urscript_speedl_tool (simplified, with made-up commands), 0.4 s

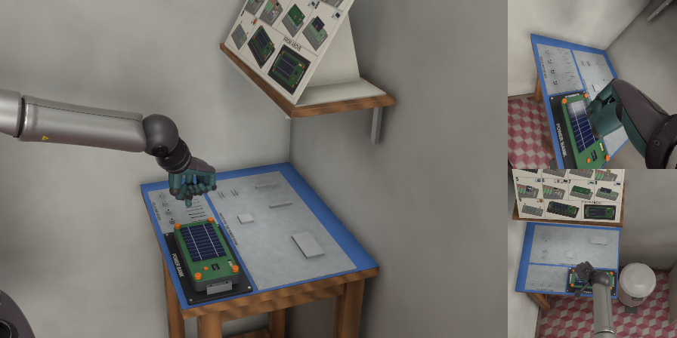R -137 644 1070, 0 100 0, 44 0 90, 0, tips 23 45 83, 17 49 125, 6 43 79, -10 40 71, -22 38 64. Base. Camera 771, 0 47 89, 100 0 0

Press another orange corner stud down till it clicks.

speedl(in_tool([-0.059, -0.024, 0.011, -0.14, -0.01, 0.00]), a=5)
rq_move(255)
set_thumb([0.000, 0.000, -0.003])
set_index([-0.002, -0.003, 0.000])
set_middle([0.002, 0.001, -0.010])
set_ring([-0.001, 0.001, -0.011])
set_little([0.000, 0.001, -0.009])
set_base([0.000, 0.000, 0.000])
